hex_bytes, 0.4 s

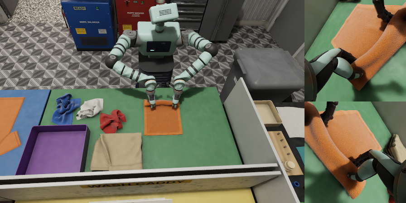R 52 1124 778, -5 96 28, 18 28 -94, 22, tips 12 22 104, 17 57 105, 3 57 105. L 216 1124 788, 2 96 28, 6 -28 96, 22, tips 12 -22 104, 18 -57 105, 3 -57 106. Base. Camera 1953, 4 81 58, 100 -5 0

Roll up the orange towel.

80D7E37A69C78097FF96C80B7D180180183280080C8388008058187AE6297F97F998B7FE8358018017CE8007FF7DD801800800800
